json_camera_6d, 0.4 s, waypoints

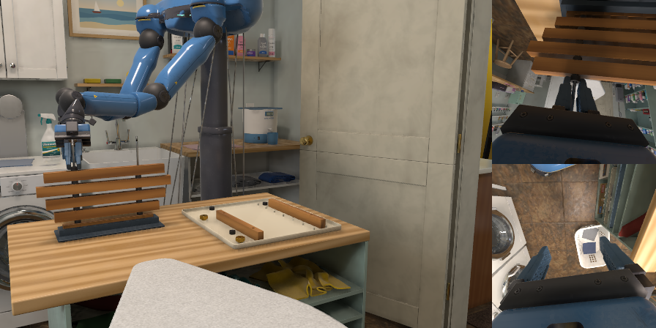R -663 -25 1689, 0 99 16, 62 12 -78, 94. L -482 -1 1250, 22 84 -51, 95 -6 31, 16. Base. Camera 1245, 0 -99 -16
{"right": {"position": [-0.663, -0.025, 1.689], "rotation": [0.787, -0.103, 0.609, 0.617, 0.124, -0.777], "gripper": 0.094}, "left": {"position": [-0.482, -0.001, 1.250], "rotation": [-0.235, 0.547, 0.803, 0.948, -0.055, 0.315], "gripper": 0.016}, "base": [0.000, 0.000, 0.000]}

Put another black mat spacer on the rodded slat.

{"right": {"position": [-0.663, -0.025, 1.689], "rotation": [0.787, -0.103, 0.609, 0.617, 0.124, -0.777], "gripper": 0.094}, "left": {"position": [-0.482, -0.002, 1.250], "rotation": [-0.235, 0.547, 0.803, 0.948, -0.053, 0.313], "gripper": 0.028}, "base": [0.000, 0.000, 0.000]}
